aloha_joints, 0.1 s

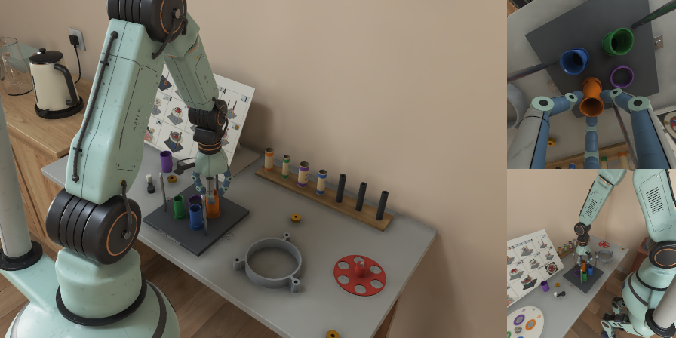R joints -13 21 126 -4 27 -21, 360 84 79, -1 0 -100, 80 61 -1, 28, tips 0 -22 146, 20 11 146, -18 11 146. Torso joints 280. Base. Camera -310 -558 847, 64 48 -59, 61 -79 1
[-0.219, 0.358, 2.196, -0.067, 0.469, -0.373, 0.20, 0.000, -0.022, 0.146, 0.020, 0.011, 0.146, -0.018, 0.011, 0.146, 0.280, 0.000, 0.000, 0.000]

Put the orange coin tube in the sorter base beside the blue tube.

[-0.218, 0.386, 2.197, -0.071, 0.440, -0.369, 0.09, 0.000, -0.012, 0.142, 0.008, 0.004, 0.141, -0.005, 0.003, 0.140, 0.280, 0.000, 0.000, 0.000]
